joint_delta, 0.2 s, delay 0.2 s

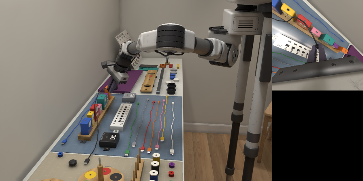R joints -57 109 100 122 -78 -53 -120, 750 -45 915, 44 -14 -89, 65 -64 42, 9. Torso joints 630. Base. Camera 422 1215 1381, 15 -93 -34, -99 -15 -2

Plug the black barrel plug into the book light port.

R434496499530655490646492 T501 B500500500
